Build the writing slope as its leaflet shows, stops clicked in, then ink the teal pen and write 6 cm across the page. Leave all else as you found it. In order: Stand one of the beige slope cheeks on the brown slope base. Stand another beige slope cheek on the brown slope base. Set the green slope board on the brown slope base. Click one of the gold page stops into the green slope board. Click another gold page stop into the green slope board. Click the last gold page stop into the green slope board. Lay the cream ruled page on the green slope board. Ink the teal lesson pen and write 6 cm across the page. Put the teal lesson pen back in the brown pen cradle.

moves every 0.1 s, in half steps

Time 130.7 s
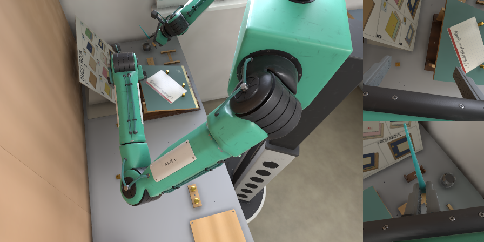C558 R464712498435569531518475595009e566641538 L449697415490591541597500525110e473677306

R521492455499442490500
R521490453499444492500
R523492454499444492500
R523492454499444492500
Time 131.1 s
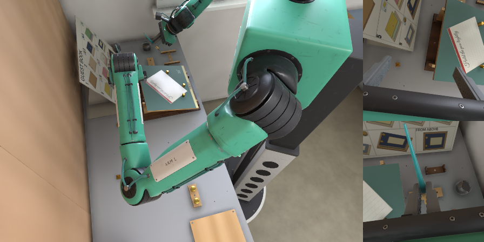C558 R468711489433574502476475594009e571632541 L449698415490591541597500525110e473677306

R525494454501444492500
R525492454503444492500
R525494458505444492500
R527494458505444492500e476466506
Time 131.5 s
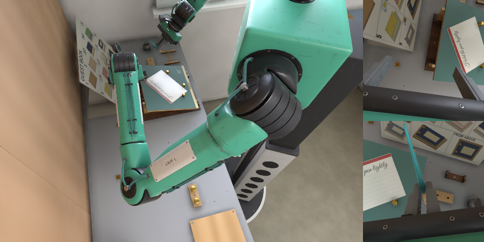C558 R473710480442578478439476575009e571625542 L449698415490591541597500525110e473677306

R527494458506444494500e472464506
R527494458506444494500
R527496458508442493500
R529496458508442495500
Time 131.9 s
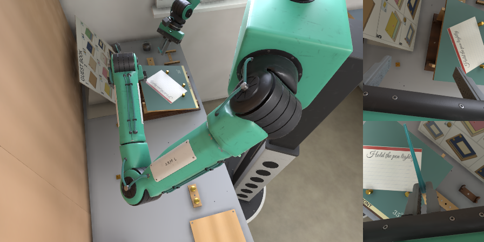C558 R479709471458582461413476543009e566619543 L449698415490591541597500525110e473677306

R529496458508442497500
R531498460508444497500
R532498462510444497500
R530498462510444499500
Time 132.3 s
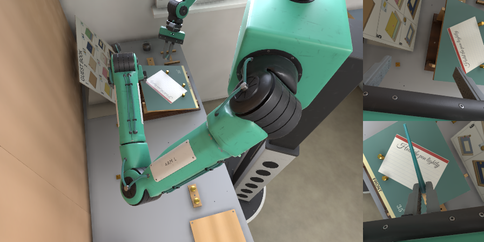C558 R485709463479586453403477502009e559618542 L449698415490591541597500525110e473677306

R528500462508444499500
R526504464508444499500e449504489
R522512469508450499500e445502488
R518518471508456501500
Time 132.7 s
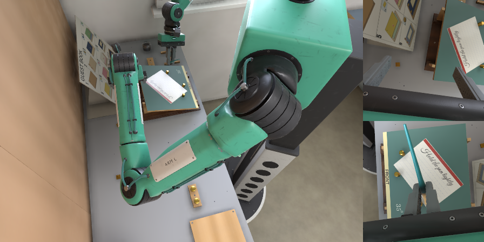C558 R490710456498588453410478462009e549618540 L449698415490591541597500525110e473677306

R512532475506466500500
R505542482504478500500
R497540490502488500500
R496532494
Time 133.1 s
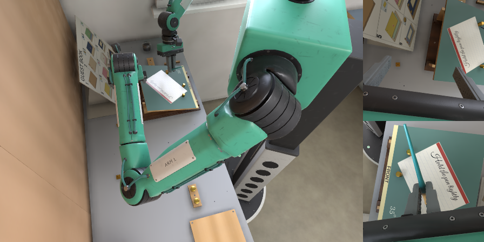C558 R491719453506590457419480446009e540623537 L449698415490591541597500525110e473677306

R498518496
hold
hold
hold
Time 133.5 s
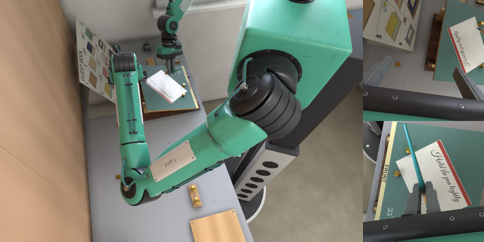C558 R491721452506590457419479446009e539624536 L449697415490591541597500525110e473677306

R498504498
R494510498
R494512496
R494508496
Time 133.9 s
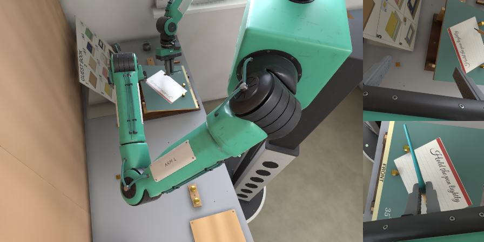C558 R489723452507590457419480446009e538625536 L449698415490591541597500525110e473677306

R496506496
hold
R502502496
hold
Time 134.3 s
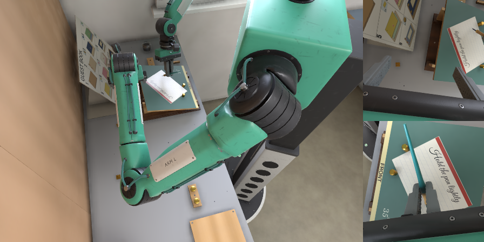C558 R489724452506590457419480446009e537626535 L449698415490591541597500525110e473677306

R502502498
hold
R502502498
R502502496
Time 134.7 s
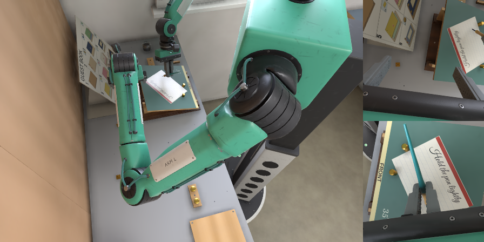C558 R489725452506590457419480446009e537626535 L449698415490591541597500525110e473677306

hold
R504500496
R504502496
R504502494e492500497
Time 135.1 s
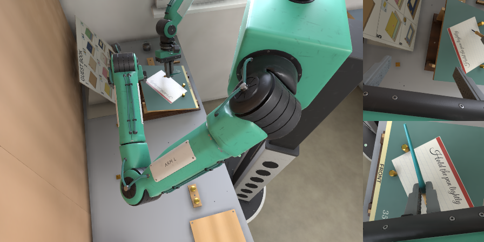C558 R489726451506590457419480446009e537627535 L449697415490591541597500525110e473677306

R504502494e490498497
R504504494
R504504494
R504502494500500500500
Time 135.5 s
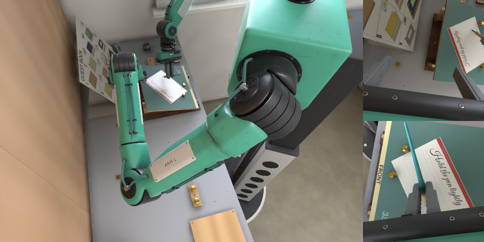C558 R490726451506590457419479446009e536626534 L449698414490591541597500525110e473677306

R504504494
R504504494
R504504494
R504502494
